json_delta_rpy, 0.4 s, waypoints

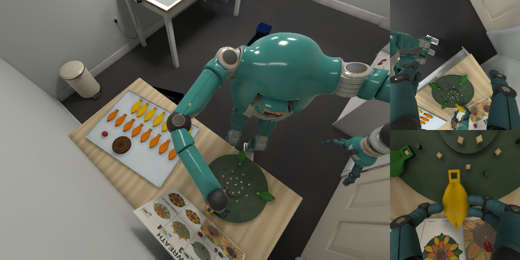R 584 -167 822, 0 0 -100, 46 89 0, 40, tips 0 -28 129, 12 28 131, -12 29 130. L 359 223 1059, 0 1 -100, 93 36 0, 126, tips 0 75 145, 12 -74 147, -12 -74 147. Base. Camera 640 -198 1711, -40 -14 -90, -24 97 -5

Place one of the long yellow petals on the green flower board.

{"right": {"position": {"x": 14.2, "y": 44.5, "z": -15.5}, "rotation": {"roll": 0.0, "pitch": -0.3, "yaw": -0.2}, "grip": 0.20, "thumb": {"thumb_x": 0.0, "thumb_y": 3.2, "thumb_z": -1.1}, "index": {"index_x": 0.0, "index_y": -2.3, "index_z": -0.6}, "middle": {"middle_x": 0.0, "middle_y": -2.5, "middle_z": -0.5}}, "left": {"position": {"x": -0.2, "y": -0.1, "z": 0.1}, "rotation": {"roll": -0.1, "pitch": 0.0, "yaw": 0.0}}}
